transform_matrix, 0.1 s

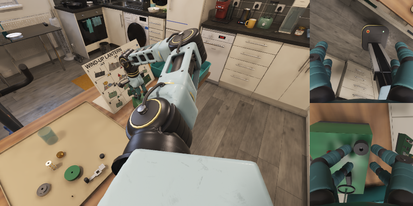R 223 -685 101, -11 -10 -99, 70 -72 0, 32, tips 19 -24 131, 19 24 131, -19 24 131, -19 -24 131. L 328 226 344, 0 0 -100, 0 -100 0, 112, tips 19 66 131, 19 -66 131, -19 -66 131, -19 66 131. Base. Head -83 44. Camera 61 -83 623, 9 -71 -69, -99 -12 0
right matrix: 0.708 0.698 -0.106 0.223 0.691 -0.716 -0.102 -0.685 -0.147 -0.001 -0.989 0.101; gripper: 0.032; thumb: 0.019 -0.024 0.131; index: 0.019 0.024 0.131; middle: -0.019 0.024 0.131; ring: -0.019 -0.024 0.131
left matrix: 1.000 0.001 -0.001 0.328 0.001 -1.000 0.001 0.226 -0.001 -0.001 -1.000 0.344; gripper: 0.112; thumb: 0.019 0.066 0.131; index: 0.019 -0.066 0.131; middle: -0.019 -0.066 0.131; ring: -0.019 0.066 0.131
base: 0.000 0.000 0.000
head: -1.450 0.767

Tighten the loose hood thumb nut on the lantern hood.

right matrix: 0.667 0.738 -0.101 0.224 0.731 -0.674 -0.107 -0.685 -0.147 -0.002 -0.989 0.100; middle: -0.019 0.023 0.131; ring: -0.019 -0.023 0.131
left matrix: 1.000 0.001 0.000 0.329 0.001 -1.000 0.000 0.226 0.000 0.000 -1.000 0.344
head: -1.448 0.766
